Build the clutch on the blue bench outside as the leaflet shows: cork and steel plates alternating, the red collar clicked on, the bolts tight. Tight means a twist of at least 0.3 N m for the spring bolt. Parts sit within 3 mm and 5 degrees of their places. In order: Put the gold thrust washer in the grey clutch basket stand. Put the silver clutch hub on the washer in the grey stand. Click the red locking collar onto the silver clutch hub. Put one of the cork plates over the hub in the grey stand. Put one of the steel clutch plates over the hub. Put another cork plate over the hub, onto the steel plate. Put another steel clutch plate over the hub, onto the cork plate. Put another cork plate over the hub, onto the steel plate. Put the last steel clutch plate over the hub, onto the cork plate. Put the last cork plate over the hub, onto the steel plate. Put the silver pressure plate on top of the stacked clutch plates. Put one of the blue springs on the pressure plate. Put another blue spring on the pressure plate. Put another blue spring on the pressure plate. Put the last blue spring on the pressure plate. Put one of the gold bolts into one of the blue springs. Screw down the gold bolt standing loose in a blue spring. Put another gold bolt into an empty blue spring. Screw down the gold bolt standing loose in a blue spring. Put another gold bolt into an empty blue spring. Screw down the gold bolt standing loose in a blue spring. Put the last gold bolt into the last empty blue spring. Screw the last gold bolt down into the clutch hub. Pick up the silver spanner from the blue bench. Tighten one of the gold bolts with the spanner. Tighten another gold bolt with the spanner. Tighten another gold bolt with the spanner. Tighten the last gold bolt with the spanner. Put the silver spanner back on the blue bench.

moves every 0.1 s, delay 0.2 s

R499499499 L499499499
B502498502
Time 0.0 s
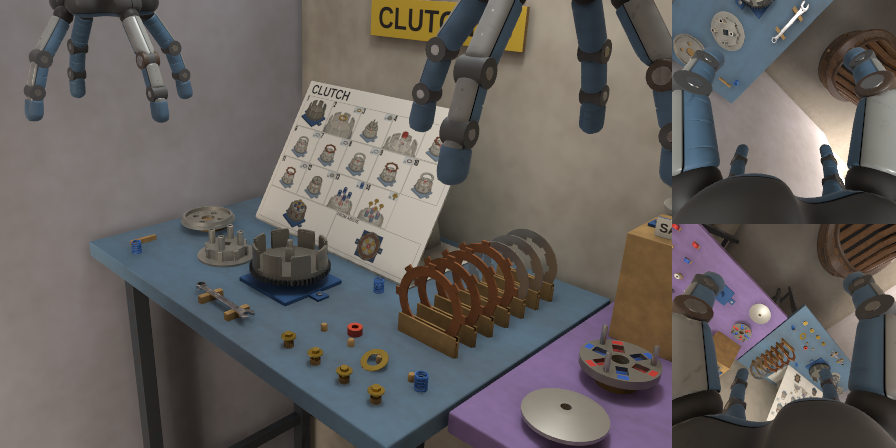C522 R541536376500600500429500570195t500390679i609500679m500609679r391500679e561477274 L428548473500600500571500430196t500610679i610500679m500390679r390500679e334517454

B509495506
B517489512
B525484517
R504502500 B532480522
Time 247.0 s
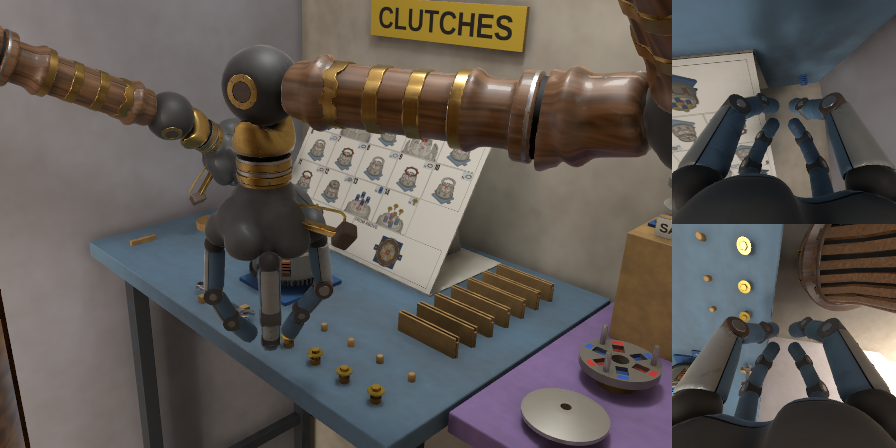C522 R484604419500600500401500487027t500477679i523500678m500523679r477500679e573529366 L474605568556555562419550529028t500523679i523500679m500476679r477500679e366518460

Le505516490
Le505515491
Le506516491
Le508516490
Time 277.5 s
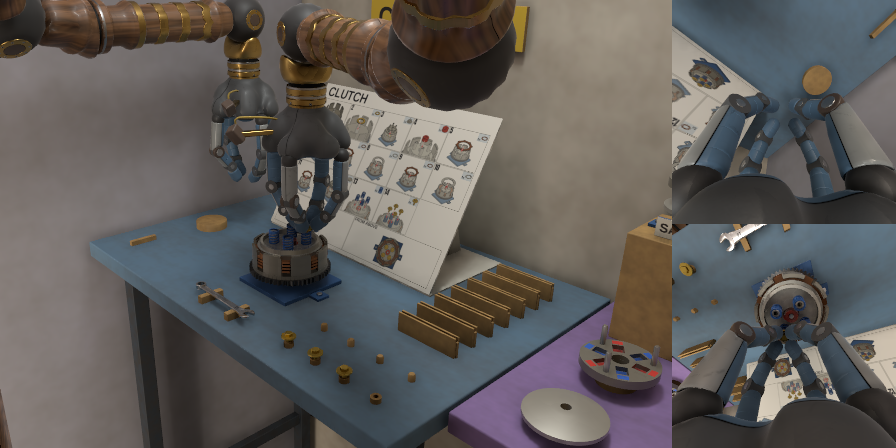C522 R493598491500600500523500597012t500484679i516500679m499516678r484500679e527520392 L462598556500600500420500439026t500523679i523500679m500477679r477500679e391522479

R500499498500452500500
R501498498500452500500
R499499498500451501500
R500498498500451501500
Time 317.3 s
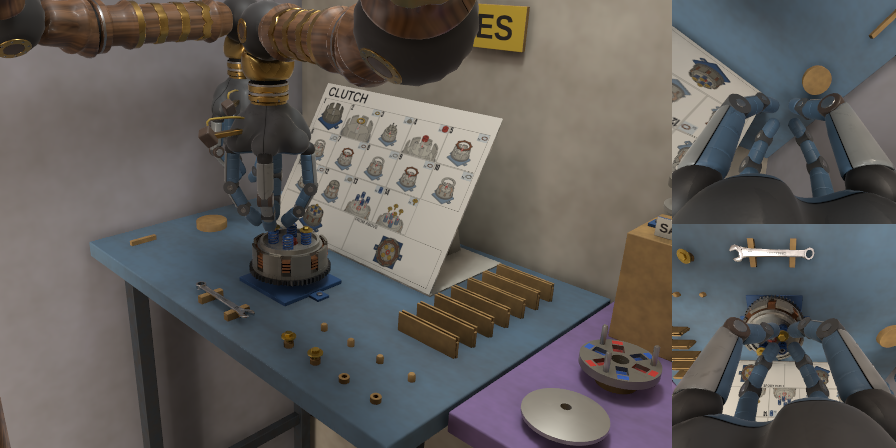C522 R479597492500600500505500600025t500478679i522500678m500522679r476500679e519516396 L462598556500600500420500439026t500523679i523500679m500477679r477500679e391521479

R500499498501479500500t500504500i496500500m500495500r505500500
R500499498500461500500t500504500r505500500e501490506
R500498498500453500500t500504500i496500500m500495500r505500500
R501498498500451500500t500505498i493500497m500492496r508500496
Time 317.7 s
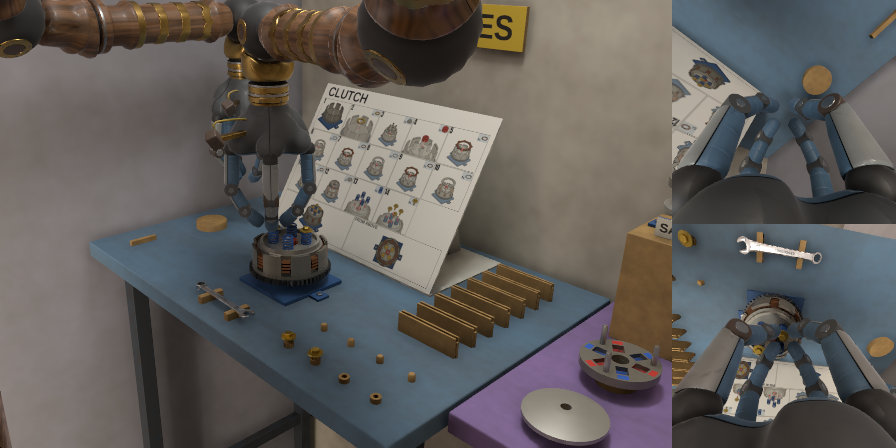C522 R479597492500600500474500597018t500481679i519500679m500519679r480500679e521515396 L462598555500600500420500439026t500523679i523500679m500477679r477500679e391522479

R500499498500451500500t500502500i498500500m500498500r502500500e500486507
R500499498500451500500t500505498i493500497m500492496r508500496
R501498498500451500500t500499502i502500502m500502502r498500502
R500499498499451501500t500498501
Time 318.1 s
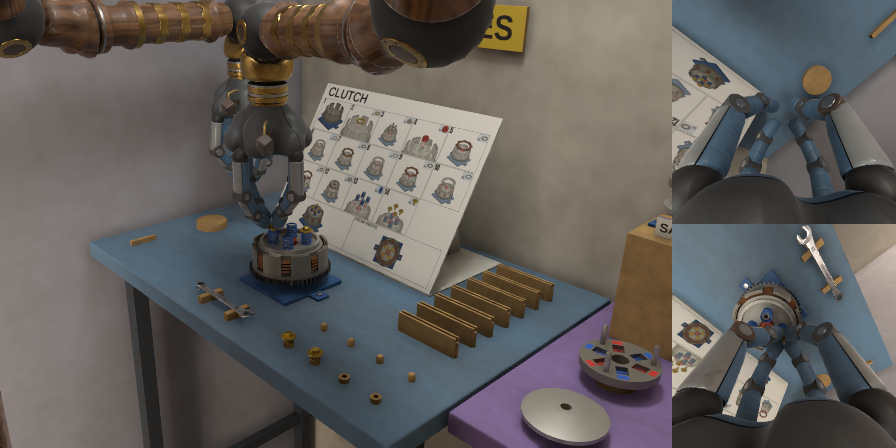C522 R479597492500600500416500554008t500485678i514500677m500514677r486500678e523511398 L462598556500600500420500439026t500523679i523500679m500477679r477500679e391521479

R500498499500451501500i503500502
R500499498500451500500e497491506
R499499497500451500500m500501500
R500498498500451500500
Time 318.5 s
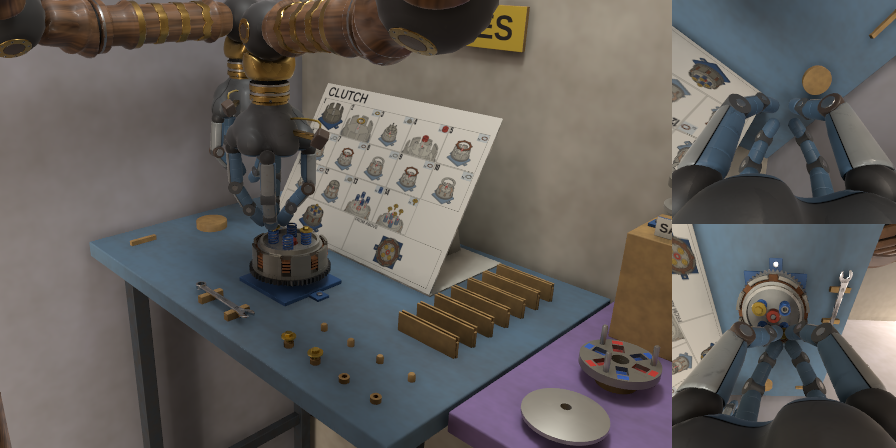C522 R479597492500600500402500482012t500484679i516500679m500515679r484500679e524508399 L462598556500600500420500439026t500523679i523500679m500477679r477500679e391521479

R500499498500451500500
R500499498500452501500e497491505
R500499498500453501500
R501498499501453500500
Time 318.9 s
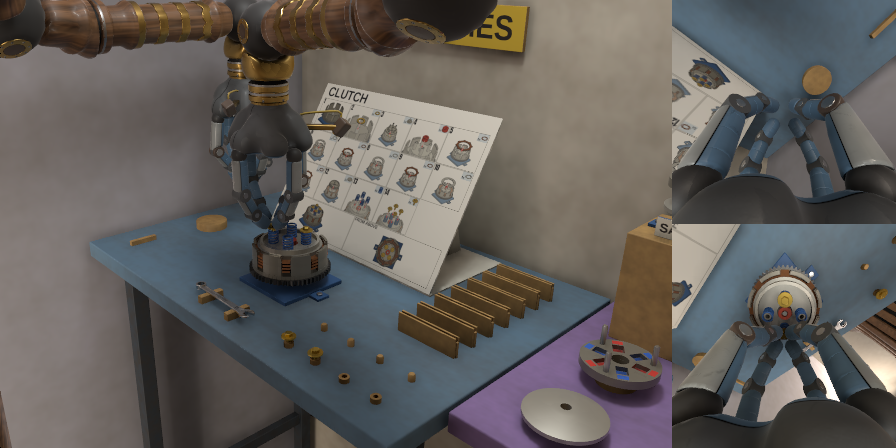C522 R479598492500600499440499420013t500484679i516500679m500516679r484500679e525506400 L462598556500600500420500439026t500523679i523500679m500477679r477500679e391522479

R500498498501453500500e497490506
R500500498500459500500e496483508
R501504499500477500500
R501508498500499501500
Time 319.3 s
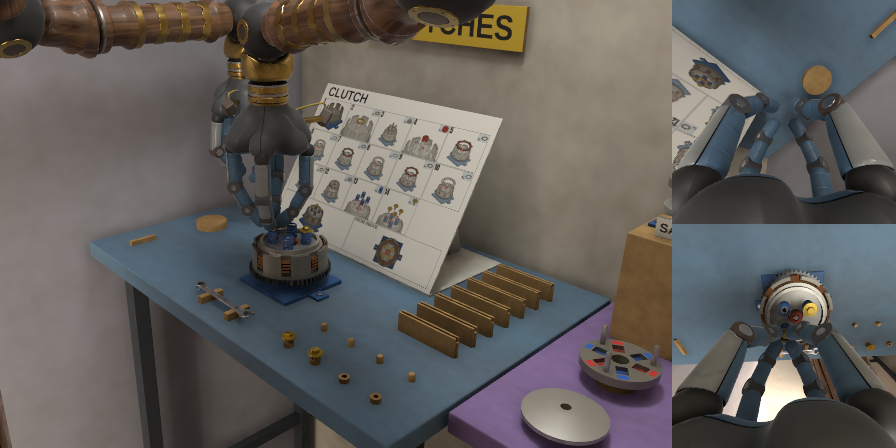C522 R479598492501600500508500400013t500484679i516500679m500516679r484500679e526501402 L462598556500600500420500439026t500523679i523500679m500477679r477500679e391521479

R500505498500524501500e489517495
R500505497500541500500e487521493
R500505497500548500500e490514495
R499505497500549500500
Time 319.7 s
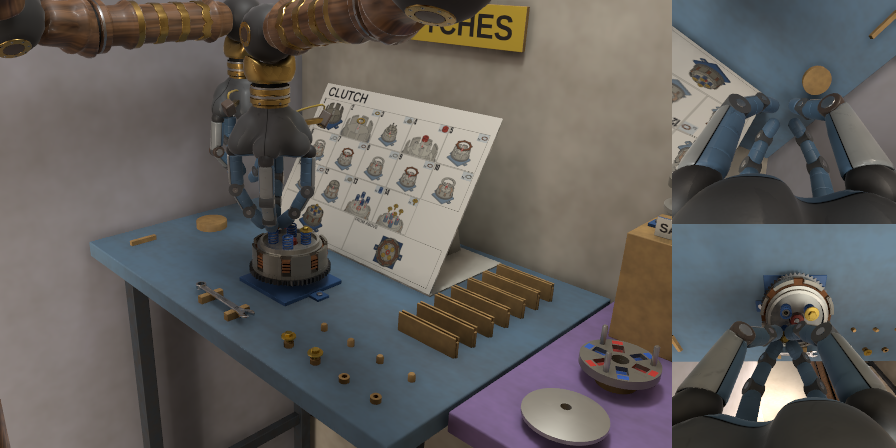C522 R479599492500600500478500403012t500484679i515498678m501516678r484500679e525505401 L462598555500600500420500439026t500523679i523500679m500477679r477500679e391522479

R499505497500549500500i502502501m499501501
R499505497500549499500i502503501
R499505497500549499500i502503502m499502502
R499504497500549500500i502504502e493504499
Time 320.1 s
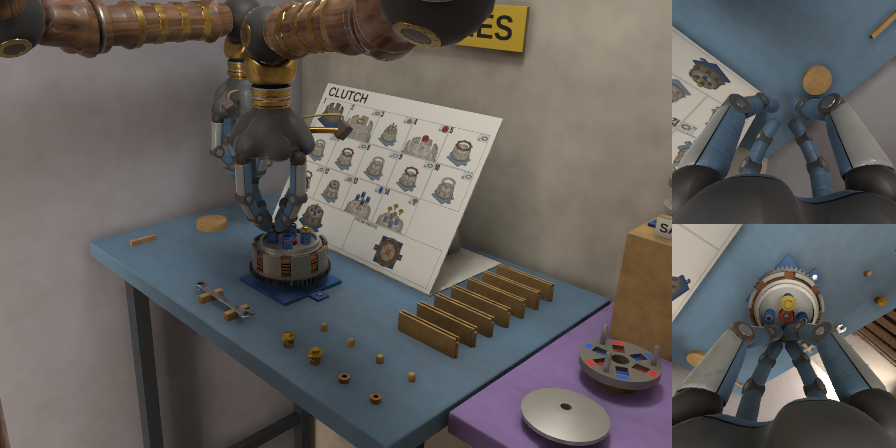C522 R479599492500600500419500442012t500484679i515498678m500515678r484500679e523508399 L462598555500600500420500439026t500523679i523500679m500477679r477500679e391521479

R499504497501549500500m499503502
R499505498500549500500i503505502
R499503498500549500500
R499502497500548500500t500501500
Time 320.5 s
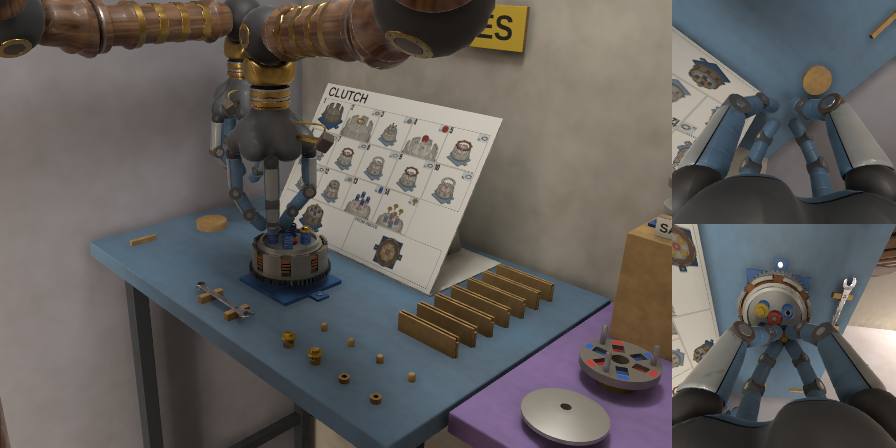C522 R479599492500600500401500511015t500483679i519501680m500518680r484500679e522511398 L462598556500600500420500439026t500523679i523500679m500477679r477500679e391522479

R499502497500548500500t500502500i497501499
R499502497500549500500i496500498r501499499e492503500
R499502497500550500500t500503499i496499498m500499499r501499499
R499501498500550500500t500504498
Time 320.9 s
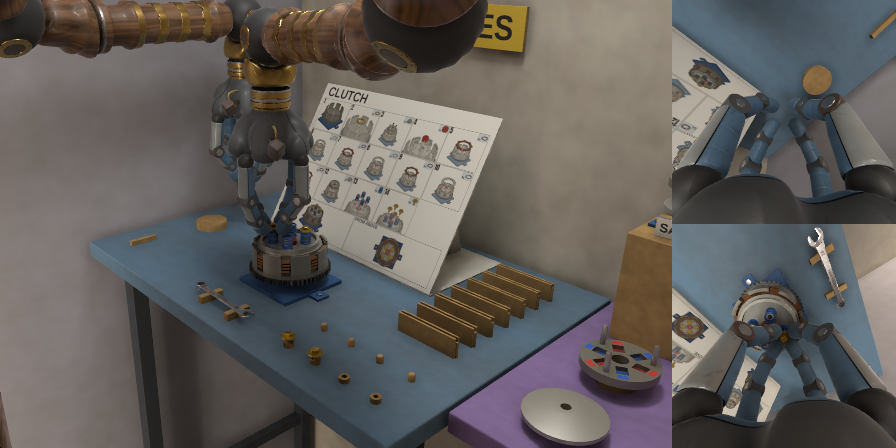C522 R479600492500600500432500573017t500481680i519503681m499518680r483501679e521514397 L462598556500600500420500439026t500523679i523500679m500477679r477500679e391522479

R499501497500551500500t500505497i496498497m500498499
R499501497500551499500r502499499
R499501498500551499500t500505497i495497497e491501500
R499501498500551500500m501497499r503499499
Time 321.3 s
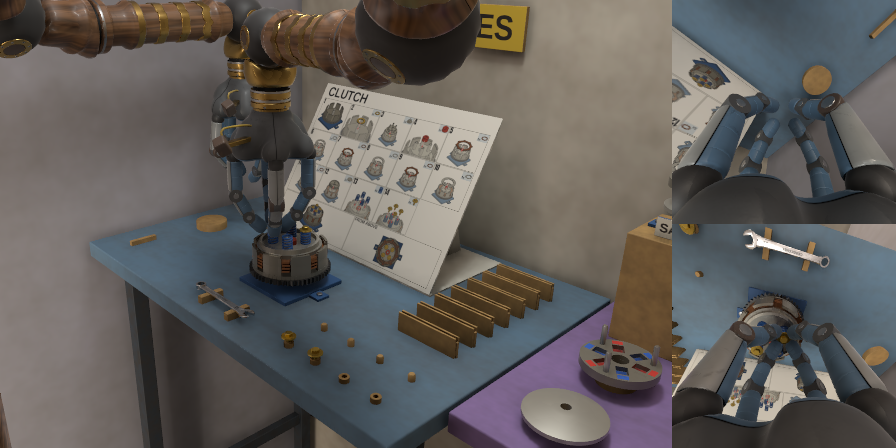C522 R479600492500600500500500600017t500482680i518502679m499518680r482500679e519516396 L462598555500600500420500439026t500523679i523500679m500477679r477500679e391522479

R499501498501551500500t500506497
R499501498501551500500m501496498r504499498
R499501498500551500500i495498498r505498498
R499501498500551500500m502496498e490500501
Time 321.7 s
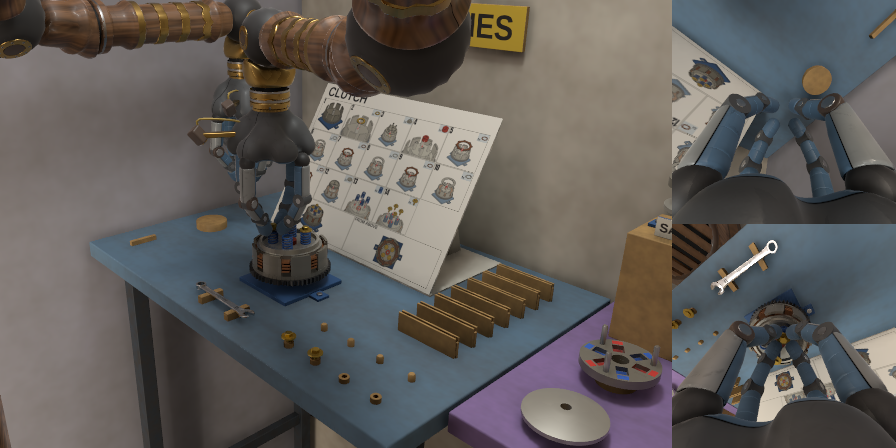C522 R479600492500600500569500572016t500482679i517500679m499518680r481500680e517519395 L462598555500600500420500439026t500523679i523500679m500477679r477500679e391522479

R499502498500551499500t500506498m502495498r506498498
R499501498500551500500i496499499
R499501497501551500500m502494497r507498497
R500502498501551499500
